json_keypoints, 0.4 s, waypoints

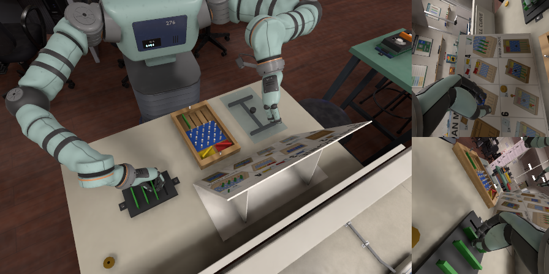R 607 -171 27, 21 3 -98, -13 99 0, 2, tips 13 33 105, 18 48 105, 3 47 106. L 601 195 225, 22 41 -88, -88 48 0, 14, tips 12 -26 105, 18 -52 105, 4 -52 105. Base. Camera 868 -126 653, -51 23 -83, 35 93 4
{"right": {"points": [582.5, -174.2, 144.3, 608.8, -182.1, 27.0, 605.9, -160.0, 26.9], "thumb": [12.5, 32.6, 105.2], "index": [17.8, 47.7, 105.4], "middle": [3.3, 47.1, 105.8]}, "left": {"points": [574.4, 145.1, 330.5, 586.6, 202.9, 224.7, 616.0, 186.6, 224.5], "thumb": [12.5, -26.1, 104.7], "index": [17.7, -52.4, 105.1], "middle": [3.5, -52.3, 104.9]}, "base": [0.0, 0.0, 0.000]}

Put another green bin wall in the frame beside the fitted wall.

{"right": {"points": [582.0, -174.3, 151.2, 608.1, -181.1, 33.9, 605.5, -161.3, 33.8], "thumb": [13.4, 43.2, 102.0], "index": [17.8, 42.6, 103.9], "middle": [3.6, 43.5, 104.3]}, "left": {"points": [574.3, 145.2, 330.4, 586.7, 202.9, 224.6, 615.8, 186.8, 224.5], "thumb": [12.4, -26.2, 104.7], "index": [17.7, -52.5, 105.1], "middle": [3.6, -52.5, 105.0]}, "base": [0.1, 0.1, 0.000]}
